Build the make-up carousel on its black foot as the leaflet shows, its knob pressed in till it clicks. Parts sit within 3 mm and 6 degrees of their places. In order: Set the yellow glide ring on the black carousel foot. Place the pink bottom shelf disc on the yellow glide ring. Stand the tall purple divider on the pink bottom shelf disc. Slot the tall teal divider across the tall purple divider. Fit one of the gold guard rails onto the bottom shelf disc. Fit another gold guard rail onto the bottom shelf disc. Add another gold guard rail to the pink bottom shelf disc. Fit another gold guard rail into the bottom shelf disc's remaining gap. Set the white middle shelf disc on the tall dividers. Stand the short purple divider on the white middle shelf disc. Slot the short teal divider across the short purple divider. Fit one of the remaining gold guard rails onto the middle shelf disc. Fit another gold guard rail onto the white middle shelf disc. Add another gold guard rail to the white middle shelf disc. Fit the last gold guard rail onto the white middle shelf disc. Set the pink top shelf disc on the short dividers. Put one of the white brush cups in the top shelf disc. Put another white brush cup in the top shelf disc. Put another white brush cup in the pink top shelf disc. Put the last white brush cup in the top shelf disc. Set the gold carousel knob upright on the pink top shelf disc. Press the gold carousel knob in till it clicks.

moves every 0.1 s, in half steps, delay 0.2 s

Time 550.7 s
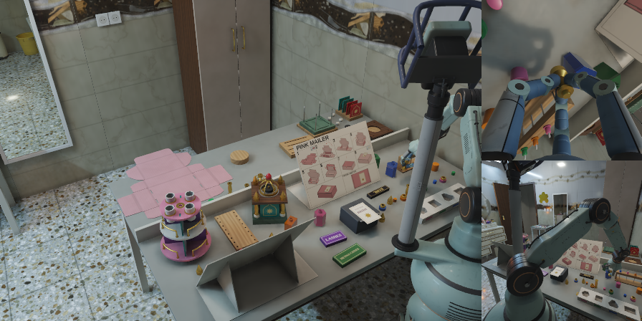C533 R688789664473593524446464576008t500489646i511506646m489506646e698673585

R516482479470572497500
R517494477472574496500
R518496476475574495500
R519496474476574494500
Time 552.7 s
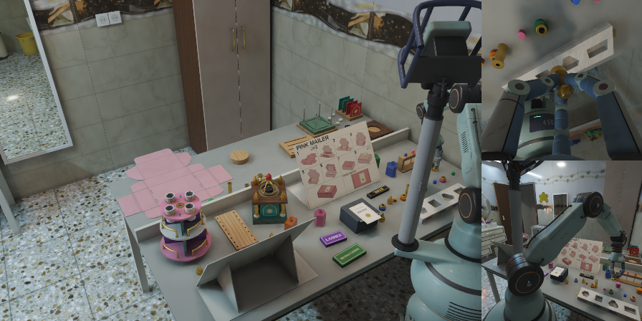C533 R709775639523594474581467451008t500489646i511506646m489506646e692669583

R507500492501522487500
R504498497500512491500
hold
hold
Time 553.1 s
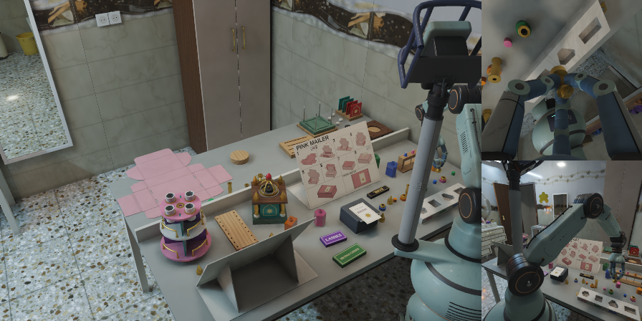C533 R711775636527591469561459433008t500489646i511506646m489506646e692670583

hold
B497501500
B489505499
Ri489496494m511494494 B478510499
R494498494 B466515498
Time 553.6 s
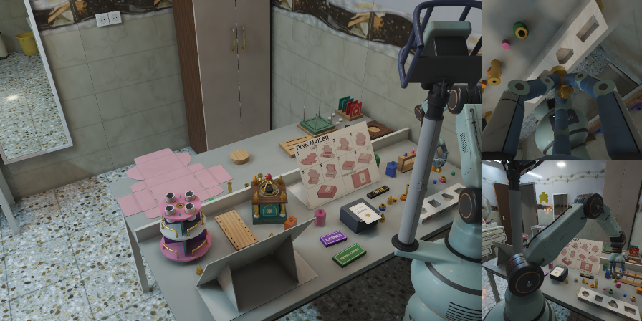C533 R711775636528591468560458432008t500489646i511506646m489506646e691670583

B455520497
B449523497
B445525497
B444526496
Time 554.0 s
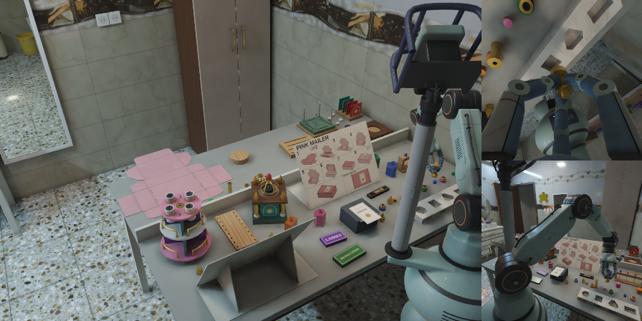C533 R701775625528591468559458431007t500489646i510506646m489506646e681670572

B444526496
B448523497
B454520497
B464516498
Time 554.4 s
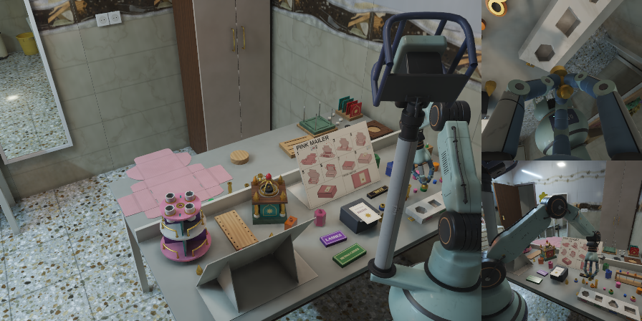C533 R683775605527591468559458431007t500489646i510506646m489506646e663670553

B475512499
B487506499
B495503499
B496505498
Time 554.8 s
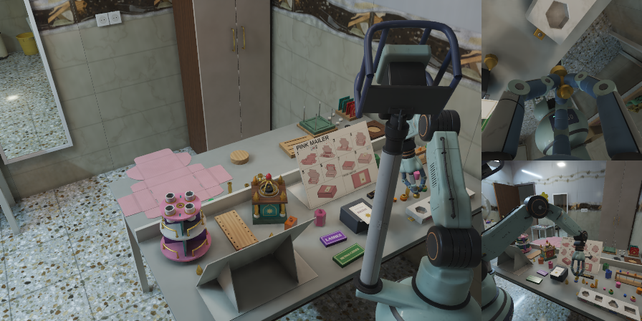C533 R670775592527591468558458430007t500489646i510506646m489506646e650670540

B491511496
B484517494
B478523492
B475528491
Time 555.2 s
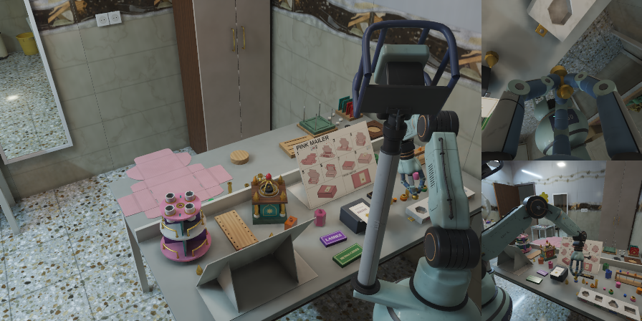C533 R669775591527591467558458430007t500489646i510506646m489506646e647670539

B472531489
B470533489
B469535488
B469535488
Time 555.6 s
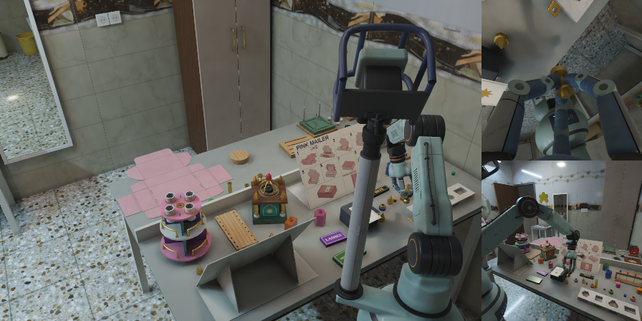C533 R657775584526591467556458428007t500489646i510506646m489506646e634670533

B470534488
B472531489
B475528490
B479523492
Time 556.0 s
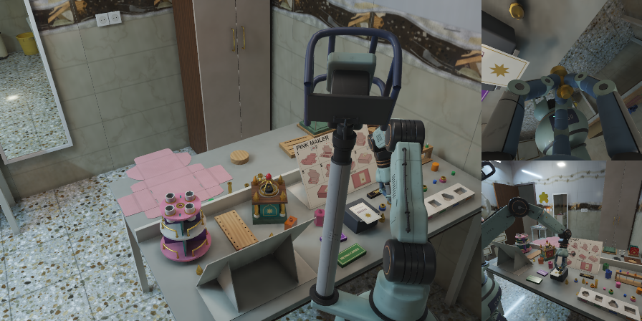C533 R641775577525591466553458426007t500489646i510506646m489506646e618670527

B484518494
B489512496
B494506498
hold
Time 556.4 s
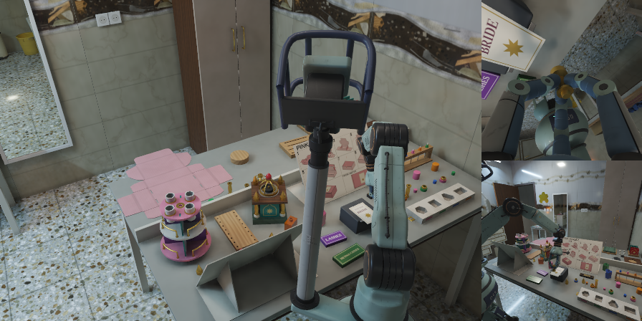C533 R630775572524591465551458425007t500489646i510506646m489506646e606670522

hold
hold
hold
hold
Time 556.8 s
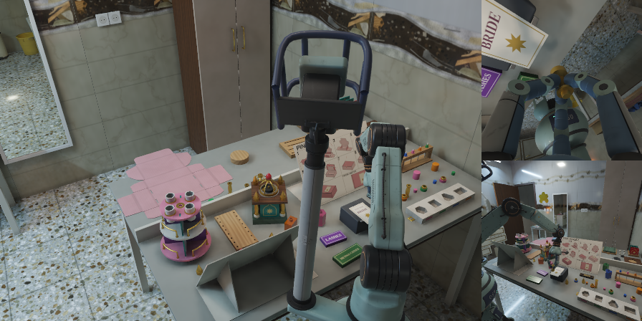C533 R629775571524591465551458425007t500489646i510506646m489506646e604670522

hold
Rm512495494
hold
hold
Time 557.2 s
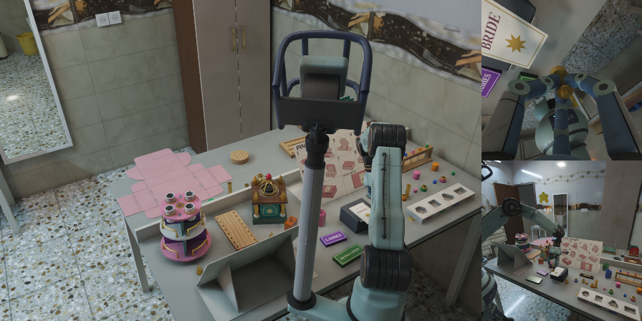C533 R629775571524591465551458425007t500489646i510506646m489506646e604670522

R519502499511502504500
R542504498524506511500
R564506497534508517500
R579510498543510522500
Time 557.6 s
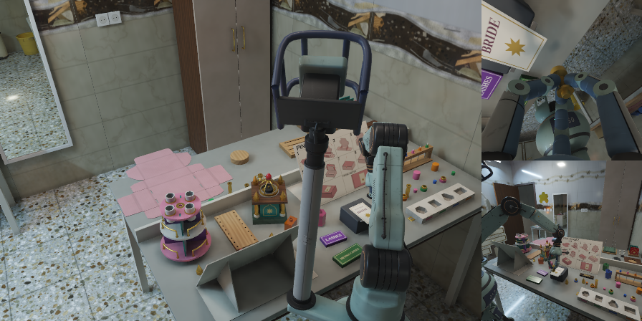C533 R632775572521593470551464422007t500489646i510506646m489506646e605669521

R586516498548512525500
R591522498549514527500
R586530498551514528500
R577538497551512528500
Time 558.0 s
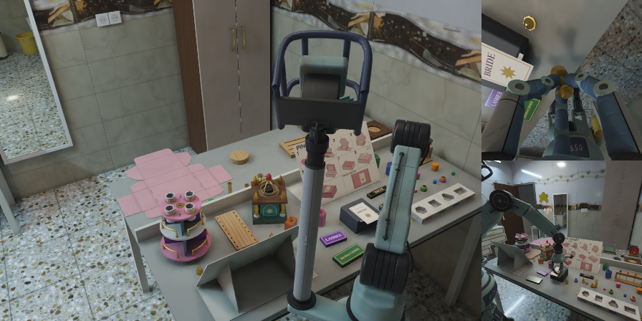C533 R649779572503600501547499412007t500489646i510506646m489506646e617663511

R550542496552506527500
R527544497554504526500
R514546496555502524500
R505546496554500523500
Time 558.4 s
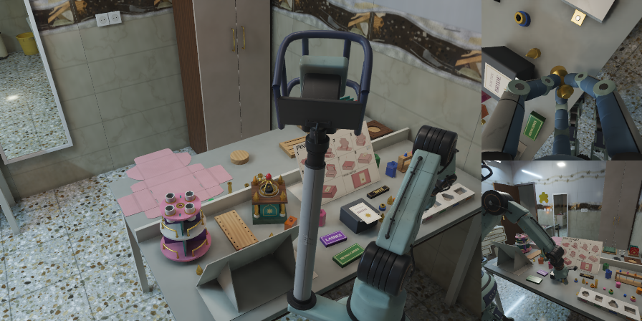C533 R662787573483591537537541417007t500490646i510506646m489506646e633665505

R501542498551500519500
R500536500545500518500
R500536500538500514500
R500538500530500512500
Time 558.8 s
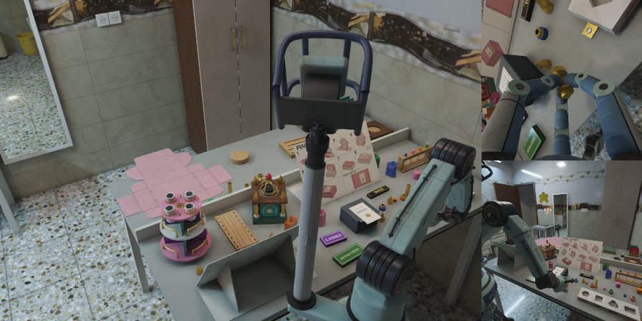C533 R663796573470567568527574438007t500490646i510506646m489506646e647676503

R500538500520500509500
R498536499511500504500
R498520499
hold
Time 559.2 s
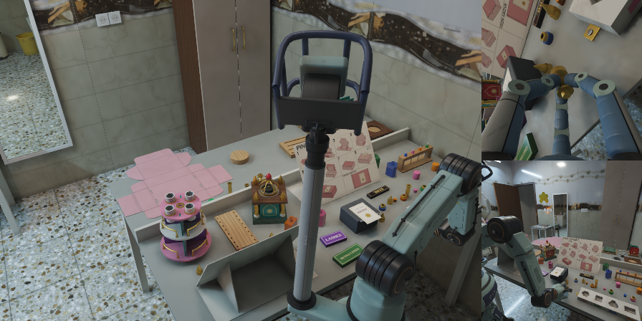C533 R664803573465551579520586453007t500490646i510506646m489506646e656691504

hold
R500508500
R501516498499502502500
R501516498
R501512498
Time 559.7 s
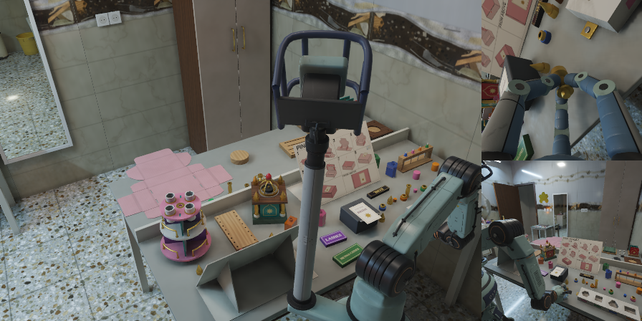C533 R663805573465550579520587454007t500490646i510506646m489506646e658694505

hold
hold
hold
R500502500
